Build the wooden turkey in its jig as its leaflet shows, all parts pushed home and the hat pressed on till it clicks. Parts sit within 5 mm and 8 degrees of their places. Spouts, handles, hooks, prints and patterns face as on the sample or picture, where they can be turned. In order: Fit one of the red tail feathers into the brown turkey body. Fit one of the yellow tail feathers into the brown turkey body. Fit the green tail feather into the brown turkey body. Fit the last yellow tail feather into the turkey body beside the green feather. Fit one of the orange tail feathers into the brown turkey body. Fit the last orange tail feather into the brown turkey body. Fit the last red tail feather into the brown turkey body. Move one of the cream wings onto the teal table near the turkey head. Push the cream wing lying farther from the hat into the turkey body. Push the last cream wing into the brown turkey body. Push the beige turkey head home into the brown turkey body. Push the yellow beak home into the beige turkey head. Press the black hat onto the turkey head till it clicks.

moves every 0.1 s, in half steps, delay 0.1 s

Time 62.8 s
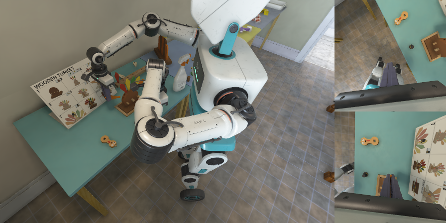C549 R433670411502600500423501564004e490583455 L499652370500600500449500586000e500579295

R508508502502498499500
hold
R502502501500500500500
hold
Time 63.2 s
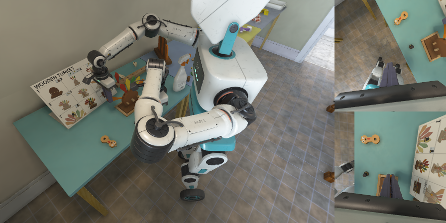C549 R435672410502600503423500563004e489583453 L499652370500600500449500586000e500579295

hold
R502500501
R503502503
R506502508
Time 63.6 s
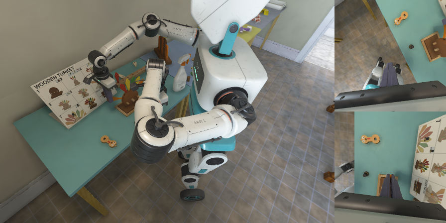C549 R436672410502600503423500563004e490583454 L499652370500600500449500586000e500579295

R508504508498500499500
R510506511
R511510513
R512512516
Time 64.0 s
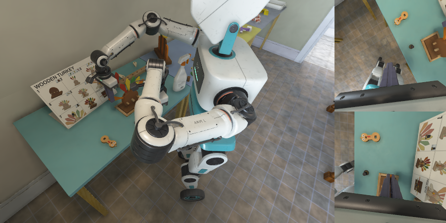C549 R437673412502600502423500563004e490582457 L499652370500600500449500586000e500579295

R514514518
R516514519
R516512517
R512510511
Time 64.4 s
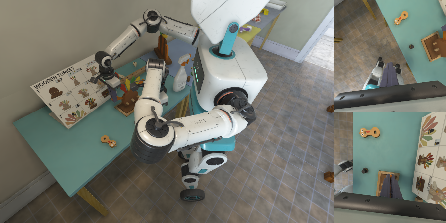C549 R440676415502600502423500563004e490581462 L499652370500600500449500586000e500579295

R512510511
R509512513
hold
hold
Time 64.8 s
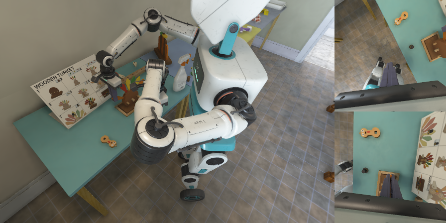C549 R440675416501600501423500563004e491580463 L499652369500600500449500586000e500579295

hold
R510510511
R508508508
R505506505
R501502502503500497521
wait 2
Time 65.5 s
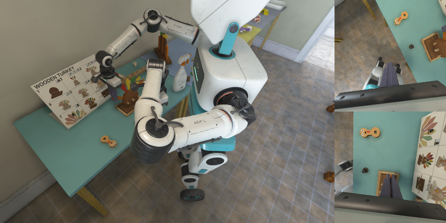C549 R440675416501600501423500563004e491581463 L499652370500600500449500586000e500579295

hold
hold
hold
R499498498
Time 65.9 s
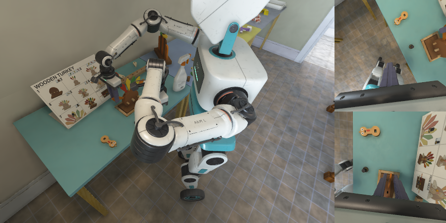C549 R441676416502600502423501563025e491581462 L499652370500600500450500586000e500579295

R492494490
R484486481
R474472474496498501500
R463460476491496502500
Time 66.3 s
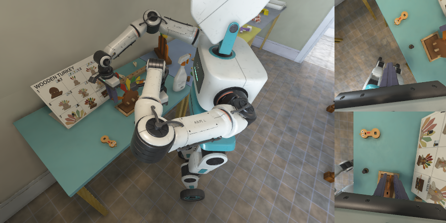C549 R439674414502600502423501563025e490582460 L499652370500600500449500586000e500579295

R462454504480492505500
R465454538469488508500
R470464575466486512500
R478478598468484512500
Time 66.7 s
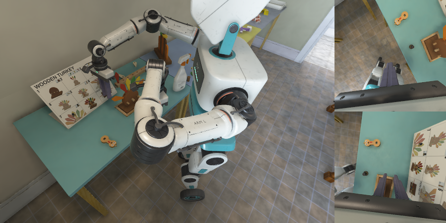C549 R431664415499599488419507558025e491581466 L499652369500600500449500586000e500579295

R488492609471486515500
R493504614477490517500e552520609
R496512619481494516500
R496518619485498517500
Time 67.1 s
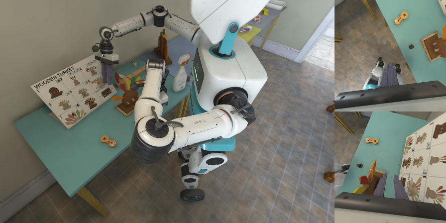C549 R428662435492594468413509549025e501585492 L499652370500600500449500586000e500579295

R498522617490506516500
R500524618493514511500
R502530610494520507500
R499536597495522505500
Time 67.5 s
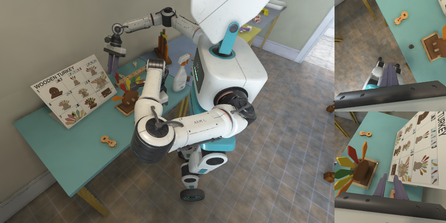C549 R427666465479588459414503551025e513592508 L499652370500600500449500586000e500579295

R500546570496520501500
R500552546498516499500e507516506
R501552521
R500546508500502500500
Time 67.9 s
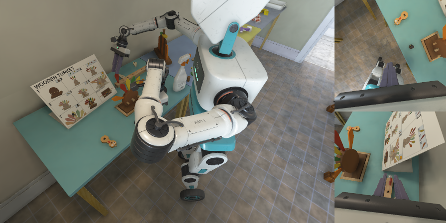C549 R427676481471586459422504563025e519597513 L499652370500600500449500586000e500579295

R500536500
R498522499
hold
R501502498
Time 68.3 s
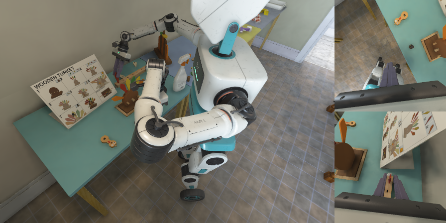C549 R427684482471586459423504563025e517600512 L499652370500600500449500586000e500579295

hold
hold
R500500500500500500475
hold
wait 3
